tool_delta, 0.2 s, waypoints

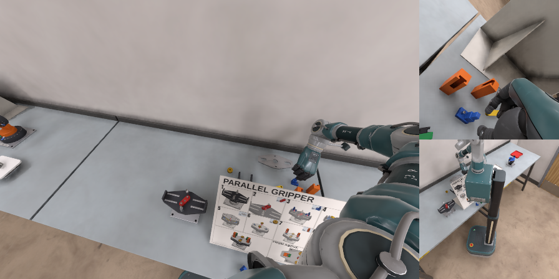R 397 645 342, -17 98 7, -34 1 -94, 11, tips 15 29 124, 15 65 125, 7 43 75, -10 40 66, -21 39 60. Base. Camera 1518, 0 76 65, 100 0 0

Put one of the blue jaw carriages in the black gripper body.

R508506521500500503502t500499499i500502500m500500500r500500500l500500500 B500500500
